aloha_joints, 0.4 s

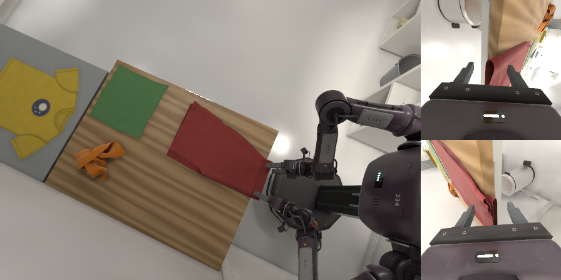R joints 92 -2 -139 115 -56 -72 117, 429 -4 860, 81 21 -55, -57 8 -82, 75. L joints 78 46 -144 123 44 -58 -11, 445 133 860, 79 -15 -59, 58 -8 81, 77. Torso joints 753. Base. Camera 679 170 2011, 5 -19 -98, -95 -30 0
[1.369, 0.811, -2.510, 2.150, 0.775, -1.020, -0.201, 0.70, 1.614, -0.043, -2.418, 2.000, -0.982, -1.260, 2.049, 0.68, 0.753, 0.000, 0.000, 0.000]

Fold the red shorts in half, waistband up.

[1.316, 0.841, -2.407, 2.110, 0.702, -0.989, -0.195, 0.70, 1.683, -0.093, -2.485, 1.977, -0.873, -1.199, 2.039, 0.68, 0.753, 0.000, 0.000, 0.000]
